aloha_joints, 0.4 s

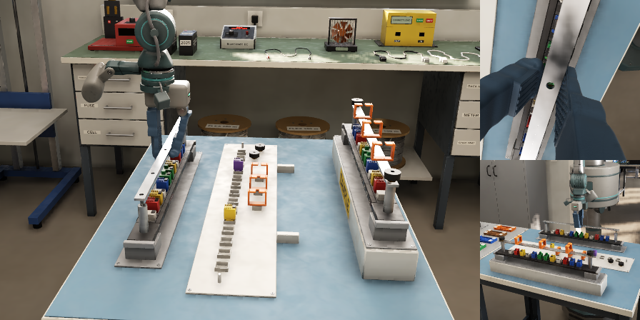R joints -21 60 111 1 10 -81, 474 167 99, -1 0 -100, -98 -18 1, 17. Torso joints 478. Base. Camera 875 -800 504, -22 90 -38, 97 24 1
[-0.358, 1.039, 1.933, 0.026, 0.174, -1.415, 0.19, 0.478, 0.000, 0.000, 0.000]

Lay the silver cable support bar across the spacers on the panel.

[-0.357, 1.062, 1.924, 0.028, 0.158, -1.418, 0.00, 0.478, 0.000, 0.000, 0.000]
